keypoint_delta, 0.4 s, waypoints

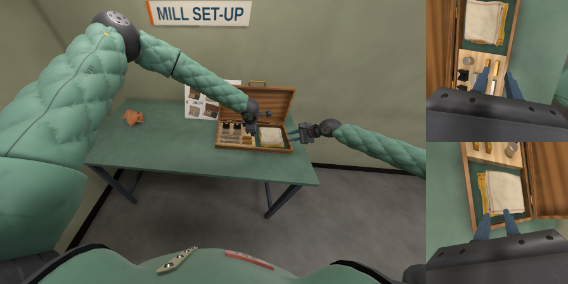R 460 608 596, -39 78 49, 1 -53 85, 29. L 223 550 586, 32 91 27, -15 33 -93, 35. Base. Head 3 47. Camera 1585, 0 74 67, 100 1 0

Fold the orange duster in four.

R494471486502509479504512491 L451455494474507467469520486 B500500500 E501499
